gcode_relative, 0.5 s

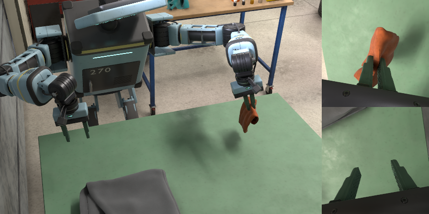R 573 -216 174, 2 11 -99, -15 -98 -11, 58. L 577 456 158, 6 27 -96, -19 -94 -28, 10. Base. Camera 1702 -267 1091, -77 24 -59, 30 95 0

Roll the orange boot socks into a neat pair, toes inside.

T2 G91 G1 X0.1 Y-0.2 Z-3.5 A5.8 B-1.3 C-0.1 S7.1
